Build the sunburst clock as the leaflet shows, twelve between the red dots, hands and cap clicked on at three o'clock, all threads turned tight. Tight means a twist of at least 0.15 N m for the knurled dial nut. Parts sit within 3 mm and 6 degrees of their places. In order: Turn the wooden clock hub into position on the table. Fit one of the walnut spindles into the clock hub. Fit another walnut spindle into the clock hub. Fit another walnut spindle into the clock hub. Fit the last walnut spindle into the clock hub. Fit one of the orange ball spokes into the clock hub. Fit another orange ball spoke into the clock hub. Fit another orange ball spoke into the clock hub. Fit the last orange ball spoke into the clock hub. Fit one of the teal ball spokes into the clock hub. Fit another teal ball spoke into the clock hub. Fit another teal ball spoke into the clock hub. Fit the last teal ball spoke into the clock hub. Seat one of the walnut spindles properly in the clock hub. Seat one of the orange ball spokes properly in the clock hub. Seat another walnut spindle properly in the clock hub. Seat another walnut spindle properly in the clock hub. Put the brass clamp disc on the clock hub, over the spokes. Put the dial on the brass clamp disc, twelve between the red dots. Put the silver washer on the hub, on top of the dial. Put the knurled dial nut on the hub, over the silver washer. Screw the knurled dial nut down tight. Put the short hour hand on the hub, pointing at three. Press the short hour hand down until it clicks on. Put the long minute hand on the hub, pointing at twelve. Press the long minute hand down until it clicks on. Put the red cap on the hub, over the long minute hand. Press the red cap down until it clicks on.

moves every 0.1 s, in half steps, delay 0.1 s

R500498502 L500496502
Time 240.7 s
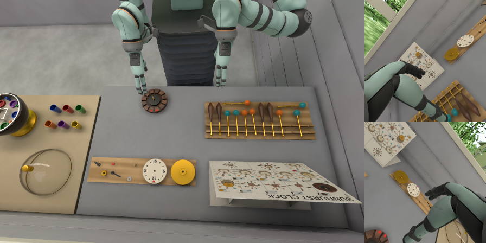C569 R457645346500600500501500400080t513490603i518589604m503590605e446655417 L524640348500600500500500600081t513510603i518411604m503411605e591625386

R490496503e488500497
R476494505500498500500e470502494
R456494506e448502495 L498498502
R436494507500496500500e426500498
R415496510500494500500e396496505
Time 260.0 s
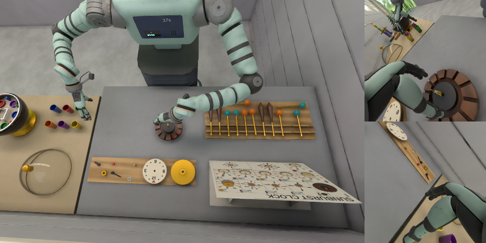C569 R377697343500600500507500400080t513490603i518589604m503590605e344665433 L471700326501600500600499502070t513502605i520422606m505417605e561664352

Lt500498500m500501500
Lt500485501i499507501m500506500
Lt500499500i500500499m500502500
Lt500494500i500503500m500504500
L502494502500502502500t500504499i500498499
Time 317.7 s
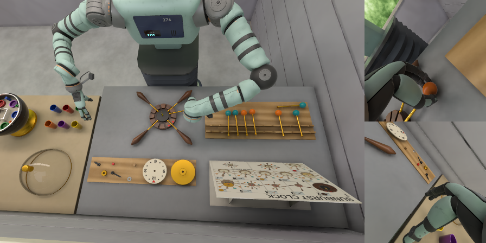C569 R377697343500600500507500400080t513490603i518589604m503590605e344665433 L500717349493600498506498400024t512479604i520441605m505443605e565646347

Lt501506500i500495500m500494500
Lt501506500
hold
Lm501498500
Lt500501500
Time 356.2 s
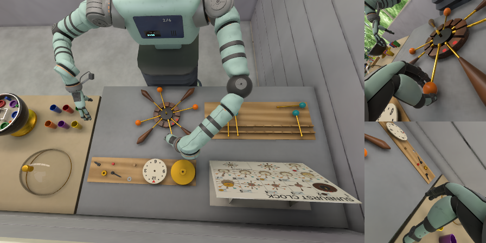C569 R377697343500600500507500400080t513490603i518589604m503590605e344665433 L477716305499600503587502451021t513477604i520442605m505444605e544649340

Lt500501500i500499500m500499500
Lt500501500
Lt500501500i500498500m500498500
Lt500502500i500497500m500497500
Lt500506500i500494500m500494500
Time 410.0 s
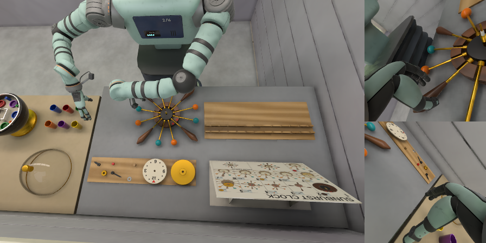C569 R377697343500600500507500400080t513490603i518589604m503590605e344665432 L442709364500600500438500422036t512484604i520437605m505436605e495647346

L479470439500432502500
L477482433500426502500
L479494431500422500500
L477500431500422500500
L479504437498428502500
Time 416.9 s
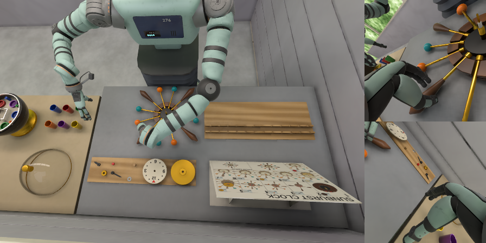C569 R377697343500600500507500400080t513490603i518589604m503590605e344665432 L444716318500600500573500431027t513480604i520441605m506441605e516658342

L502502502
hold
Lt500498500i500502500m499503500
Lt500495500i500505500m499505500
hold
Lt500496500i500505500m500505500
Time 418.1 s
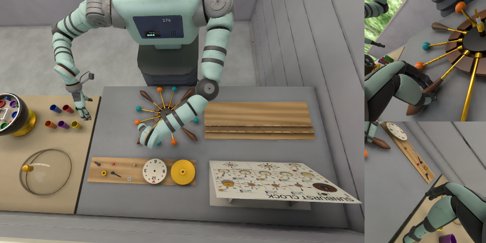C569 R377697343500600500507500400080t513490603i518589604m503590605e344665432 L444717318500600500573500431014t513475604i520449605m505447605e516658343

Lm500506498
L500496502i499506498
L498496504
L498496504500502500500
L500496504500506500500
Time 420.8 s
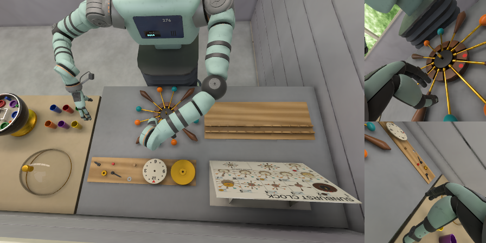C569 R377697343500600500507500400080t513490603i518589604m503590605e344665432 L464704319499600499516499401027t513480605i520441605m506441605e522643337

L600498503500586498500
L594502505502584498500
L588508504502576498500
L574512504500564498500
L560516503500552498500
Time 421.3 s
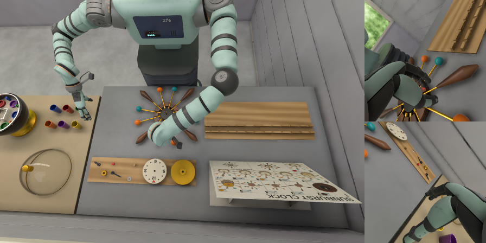C569 R377697343500600500507500400080t513490603i518589604m503590605e344665433 L487706319499600500447499415027t513481605i520441605m506441605e529632335

L540520502500534498500
L522520501500518498500
hold
L504502502
L502498502
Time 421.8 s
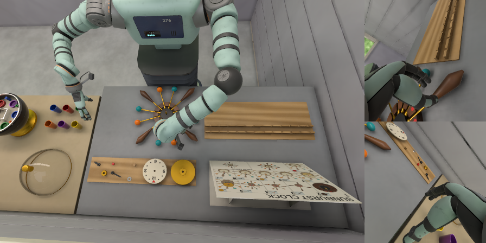C569 R377697343500600500507500400080t513490603i518589604m503590605e344665433 L493710319500600500433500426027t513481605i520441605m506441605e531632335

hold
L502500502
L500512500
L498524500498502500500
L498528502
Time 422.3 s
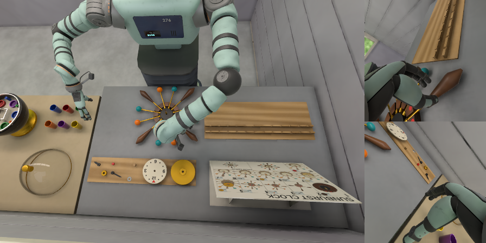C569 R377697343500600500507500400080t513490603i518589604m503590605e344665433 L492713319500600500433500426027t513481605i520441605m506441605e529634335

L500524502
L502512502
L502502502
hold
Lt500496500i500503500m500502500
Lt500494500i500505500m500504500
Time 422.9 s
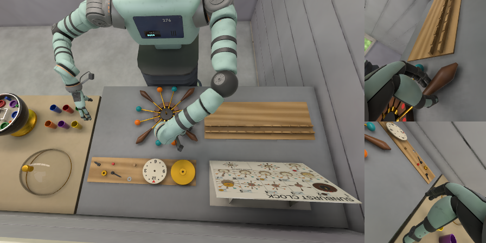C569 R377697343500600500507500400080t513490603i518589604m503590605e344665433 L492717319500600499432500426027t513480605i520441605m506441605e528637335

Li500505500m500504500
Lt500495500i500505500m500504500
Lt500495500i500505500m500504500
Lt500500499i500501500m500504501
Lt500500499m500505500
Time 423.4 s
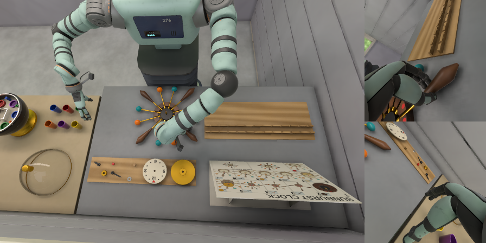C569 R377697343500600500507500400080t513490603i518589604m503590605e344665433 L492717319500600499432500426015t513475605i521447606m506447605e528637335

Lm500505500
Lt500495499i499504499m500501499
Lt501490498i499506499m499501499
Lt501487497i499506498m499502498
L502496500i499506498m499504498
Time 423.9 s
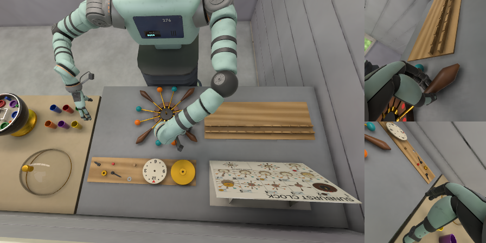C569 R377697343500600500507500400080t513490603i518589604m503590605e344665433 L492717319500600499432499426014t513474604i520448606m505449605e528637335

L500496498
L500498498500504500500i499507498
L502498500500508500500
L502496500
Lt501492498i499505499m500503499
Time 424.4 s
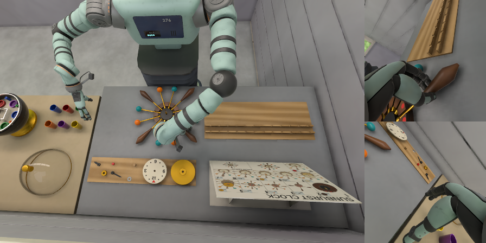C569 R377697343500600500507500400080t513490603i518589604m503590605e344665433 L492717318500600499430500428013t512474604i520447606m505449605e527637335

Lt500497500i500502500m500501500
Lt500501500i500499500m500499500
Lt500501500i500499500m500499500
Lt500502500i500498500m500498500
Lt500502500i500497500m500497500
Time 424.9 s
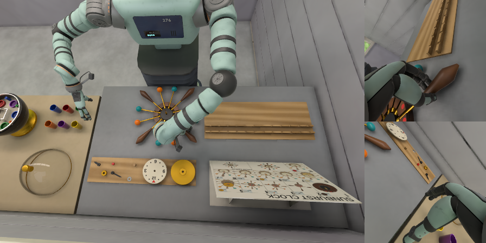C569 R377697343500600500507500400080t513490603i518589604m503590605e344665432 L492717318500600499430500429017t512476605i520446606m505447605e527637335

Lt500505500i500495500m500494500
Lt501504500
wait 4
Li500500499
hold
hold
hold
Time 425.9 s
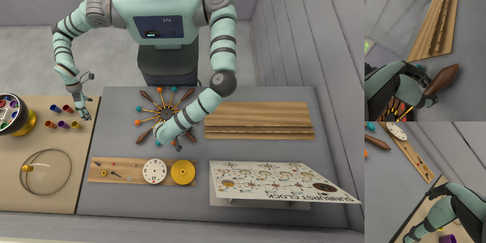C569 R377697343500600500507500400080t513490603i518589604m503590605e344665433 L492717318500600499430500429027t513480605i520441605m505441605e527637335

L502482502
L502468502e508488498
L502466502
L502472502
L502482502
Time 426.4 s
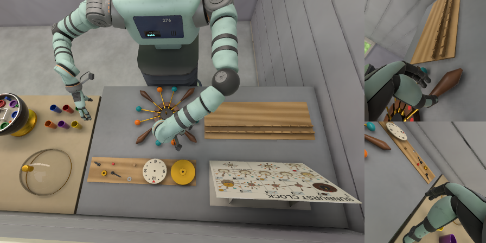C569 R377697343500600500507500400080t513490603i518589604m503590605e344665433 L492711318500600499430500429027t513480605i520441605m505441605e529633335

hold
L502496502
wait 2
Lt500503500i500496501m500503498
Lt500512501i498486502m499514488
Lt500522500i496476500m499520475
Lt500526499i494475498m500516466
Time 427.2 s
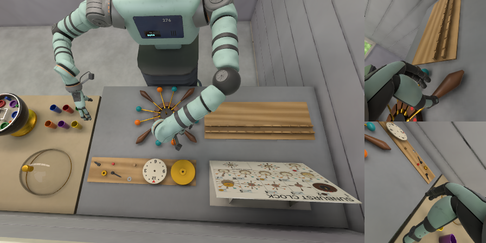C569 R377697343500600500507500400080t513490603i518589604m503590605e344665433 L492710318500600499430500429033t513487605i519432607m504450598e529632335

Lt500520498i494483497m501508473
Lm501503484
hold
Lm500501495
L502496500t500498501i500502501
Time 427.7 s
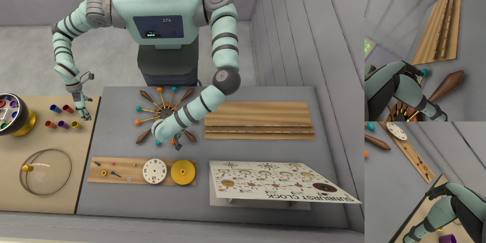C569 R377697343500600500507500400080t513490603i518589604m503590605e344665433 L492710318500600499430500429060t513510603i513411604m505464566e529632335

L502486494500508500500t500493501i500508501
L501476484500518500500t500490498i500511497
L500474468500532502500t500489494i500511493
L500478452500548502500i500512487
L499484440500562500500i501510489
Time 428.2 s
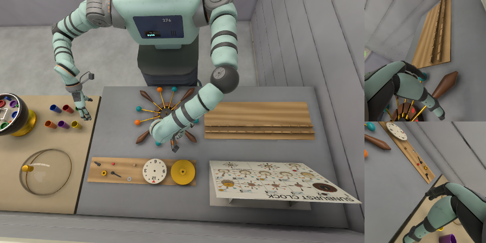C569 R377697343500600500507500400080t513490603i518589604m503590605e344665433 L492706313499600500418499443041t513498602i513425600m505464563e524627335

L498488430498572500500t497501492i500503494
L498492424498576500500i500503498
L500496422498576500500t499500488
L500496422498578500500t499499493
L498500424498576500500t500497495
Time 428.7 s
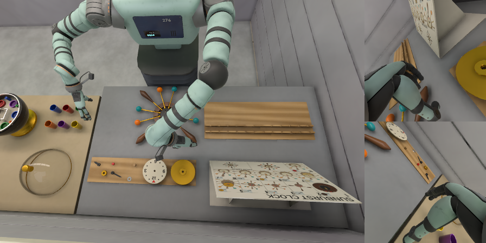C569 R377697343500600500507500400080t513490603i518589604m503590605e344665432 L491704292500600501400500508032t513493595i513433592m505464563e517623335

L498502430498570500500t500496497
L499504438498564502500t500499500i500501500
L501508450498554502500t500497500i500504499m500500499
L500510462498542502500t500498500i500500499m501500500
L501512474498528502500t500498499i500499500m501500500
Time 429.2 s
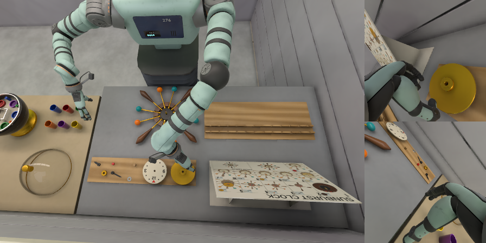C569 R377697343500600500507500400080t513490603i518589604m503590605e344665433 L490706275500600501422500562027t513489592i513436591m505464562e520626335

L503514486498516502500m500500501
L502508494m499500500
hold
hold
L502496504500500500500
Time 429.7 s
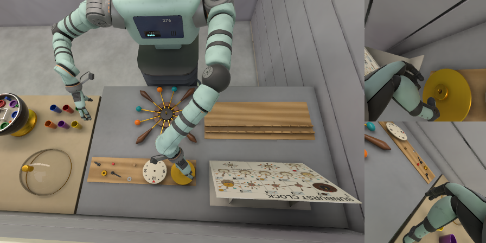C569 R377697343500600500507500400080t513490603i518589604m503590605e344665433 L490709272500600500429500570026t513488591i513434591m505464562e520628335

hold
L502500502
L498510500
L492520500
L492526500
L494526500498502500500
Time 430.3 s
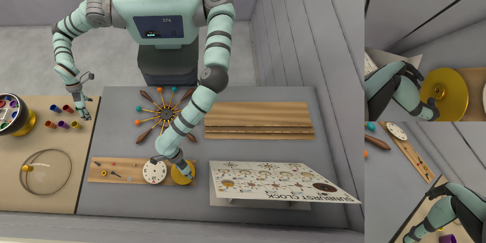C569 R377697343500600500507500400080t513490603i518589604m503590605e344665433 L489712271500600500429500570026t513488591i513434591m505464562e518632336

L496524502
L500516502
L502508502
hold
hold
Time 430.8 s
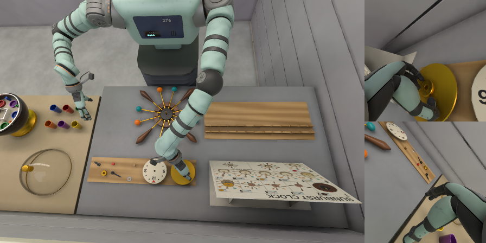C569 R377697343500600500507500400080t513490603i518589604m503590605e344664433 L488717271500600500429500571026t513488591i513434591m505464562e516636336

Lt501497500i500503500
Lt502492500i501508500
Lt502488500i502512500
Li500505500
Lt500497500i499500500
Lt499503499i500502499m501500499
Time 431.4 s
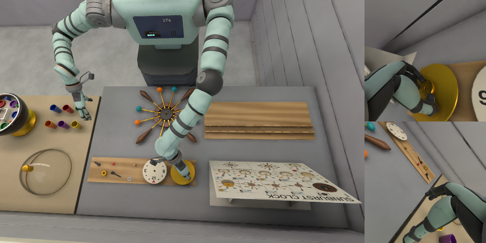C569 R377697343500600500507500400080t513490603i518589604m503590605e344665433 L488717271500600500429500571015t514480591i514441592m505464562e516636336

Lt499501498i501507497m501500497
Lt500498498i502509497
Lt500497499i501505498m500500497
Lt501494499i501506499m500500497
Lt501493498i501507498
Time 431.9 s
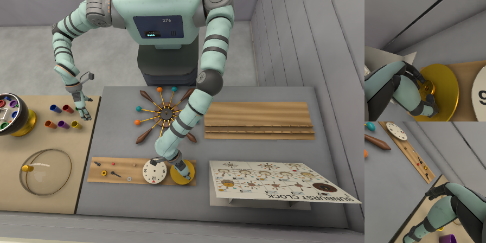C569 R377697343500600500507500400080t513490603i518589604m503590605e344665433 L488717271500600500429500571016t513482591i515443591m506464559e516636336

Li501508498m500500497
hold
Lt501493497i501509497m500500497
L502490502
L502482502m500500498
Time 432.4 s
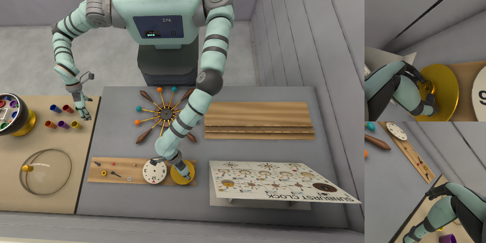C569 R377697343500600500507500400080t513490603i518589604m503590605e344665432 L488717271500600500429500571015t514481591i514443592m506463555e516635336

L502476502m500499498
L502474506
L499468512
L497464520
L492460538e516464497
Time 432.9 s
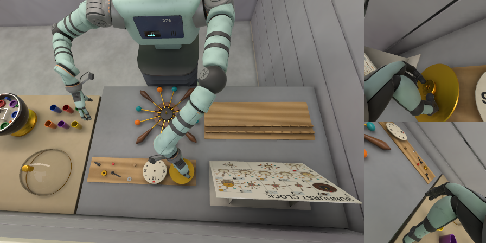C569 R377697343500600500507500400080t513490603i518589604m503590605e344665433 L488710273500600499430500571015t514480591i514443592m506463553e518628335

L487458555e520458497
L482464571
L480474583
L477480589
L477486589502498500500
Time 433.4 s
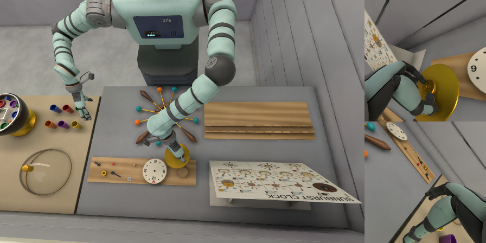C569 R377697343500600500507500400080t513490603i518589604m503590605e344664433 L482702292500600499430501571015t514480591i514443592m506463553e522616335

L477490589
L477494591
L475496591
L475498591
L477498591
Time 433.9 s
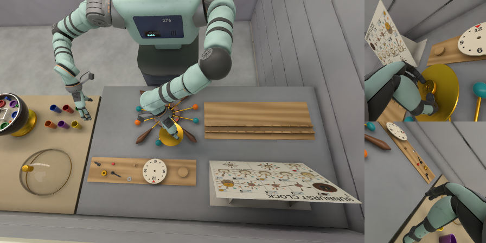C569 R377697343500600500507500400080t513490603i518589604m503590605e344665432 L475701316500600499429500571015t514480591i514443592m506462553e517611337

L477500589
L478500583e466510506
L480500577e468512506
L485500565
L487500551
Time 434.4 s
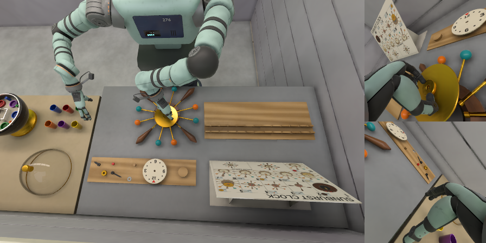C569 R377697343500600500507500400080t513490603i518589604m503590605e344664432 L469701337500600499429500571015t514480591i514443592m506463553e508612339

L492500536
L495500524
hold
L502498504
hold
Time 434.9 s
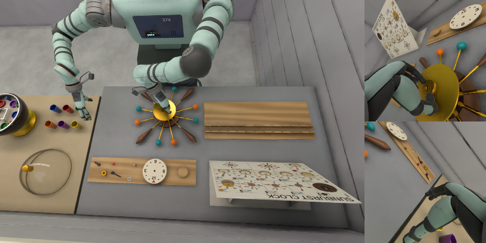C569 R377697343500600500507500400080t513490603i518589604m503590605e344664432 L468702343500600500429500570015t514480591i514443592m506462553e505613339

L502496502
hold
L502500504494500494500
L504504506489500487500
L502512506491500490500
L502520504494500496500
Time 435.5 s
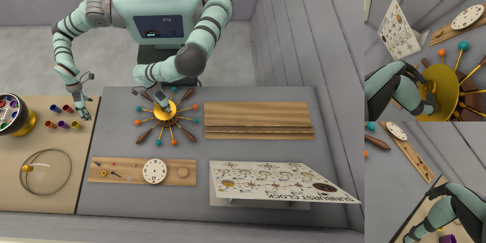C569 R377697343500600500507500400080t513490603i518589604m503590605e344664432 L468704343506600494429508570015t514480591i514443592m506462553e499614341

L504524502
L504524502
L502518502500500500500
L502512502
hold
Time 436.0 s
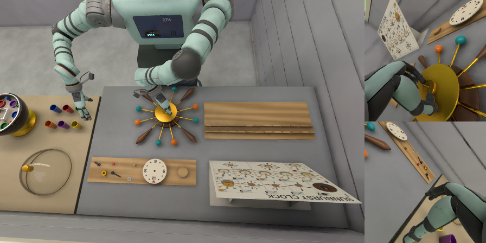C569 R377697343500600500507500400080t513490603i518589604m503590605e344664432 L468710343507600493429510570015t514480591i514443592m506463553e497619342

hold
hold
L502504500
L502514500
L502516502
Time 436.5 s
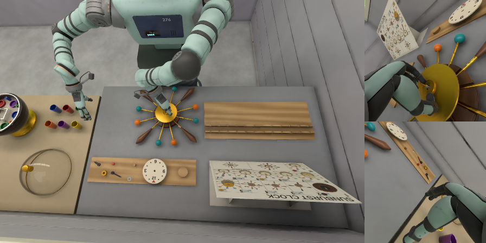C569 R377697343500600500507500400080t513490603i518589604m503590605e344664432 L468712343507600493429510570015t514480591i514443592m506462553e497621342

L502514502
L502512502
L502510502t500495498i501507497
L502506502t500498499i500502499
Lt500501500i500499500
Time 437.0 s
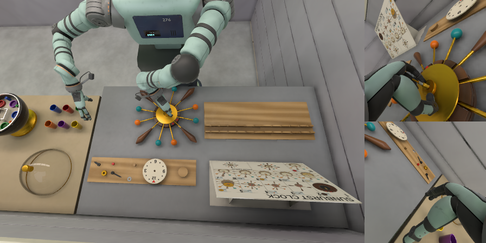C569 R377697343500600500507500400080t513490603i518589604m503590605e344664432 L468716343507600493429510570015t514480591i514443592m506462553e496624342

Lt500502500
Lt500503500i500498500
Lt500503500i500497500
Lt499506500i499493500m500501503
Li499493500m500501506
Lm500501507
hold
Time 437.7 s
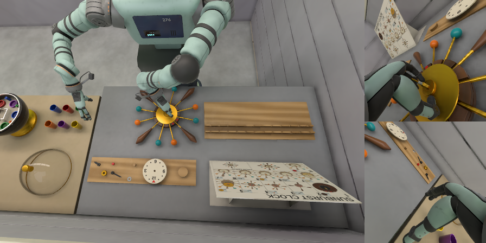C569 R377697343500600500507500400080t513490603i518589604m503590605e344664432 L468716343507600493429510570025t513487591i513435592m506464557e496624342

L500494502m500500504
L502486502
L502476502
L502464500e508480496
L502454500m500500501
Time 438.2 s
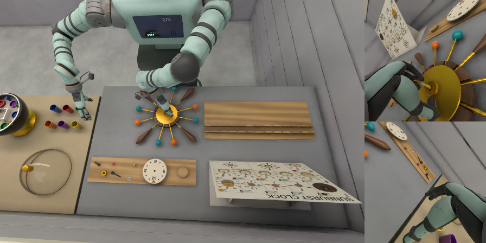C569 R377697343500600500507500400080t513490603i518589604m503590605e344665432 L468713343507600493429510570026t513488591i513434592m506464562e497620341

L502448502
L502446502
L502456502
L502470502
L502484502
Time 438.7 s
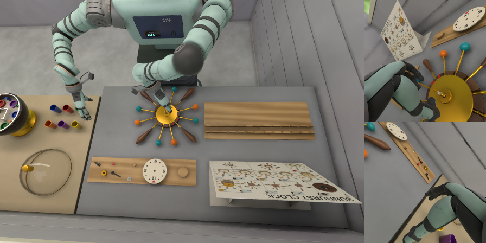C569 R377697343500600500507500400080t513490603i518589604m503590605e344665432 L468700343507600493429510570026t513488591i513434592m506464562e499611342

hold
hold
hold
Lt500503503i500494502m499499504
Lt501514509i500480504m498489520
Lt501527509i503465501m498460534
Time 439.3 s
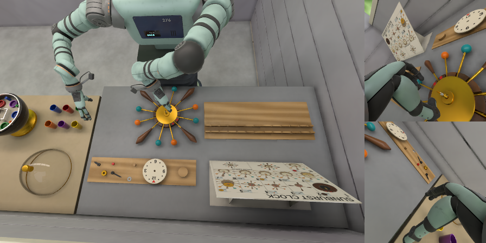C569 R377697343500600500507500400080t513490603i518589604m503590605e344665432 L468699343507600493429510570034t513492594i513427594m505462569e499610342

Lt500535499i505466496m498434525
Lt499531490i505476494m500435508
Li503488495
hold
Li500498499
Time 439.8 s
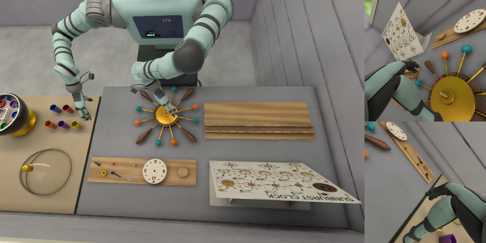C569 R377697343500600500507500400080t513490603i518589604m503590605e344665432 L468699343507600493429510570081t513530590i518391590m504390592e499610342

L502496498t500498502i500502502m500502502
L499494484500506500500t500498501i500501501m500501501
L496494468500516500500t500496503i500503502m500503501
L493494444500526502500t499500500i500500501m500501500
L488494421502536502500t500497502i500502502m500502501
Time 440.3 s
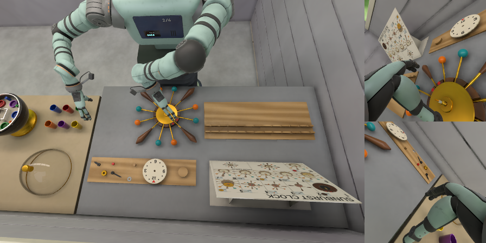C569 R377697343500600500507500400080t513490603i518589604m503590605e344665432 L467699336506600493438509578081t513528592i518392592m504392592e502608341

L483496401502544502500t500501500i500501501m500500501e543496486
L480496387502550502500t500498501i500503501m500501501e551506483
L480496381502554502500t500501500i500500499m500500501
L480498379502554502500t500501499i500499499
L480498379502554504500i500499500
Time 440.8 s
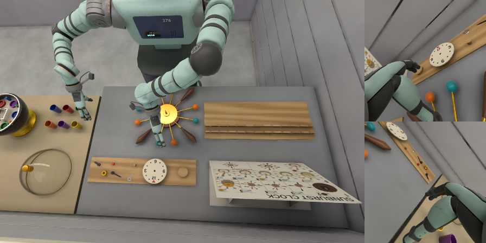C569 R377697343500600500507500400080t513490603i518589604m503590605e344665432 L461699305503600495479505598081t513528593i518394592m504393594e514610337

L482502383502554504500
L484508389502550502500
L485514399502544502500
L486522421500536502500
L491526441500526502500
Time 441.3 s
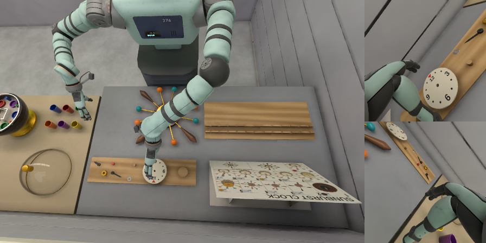C569 R377697343500600500507500400080t513490603i518589604m503590605e344665432 L456703277500600498522502597081t513528592i518393593m504393594e517623335

L496524466500516502500
L499520486498508502500
L500512498
hold
hold
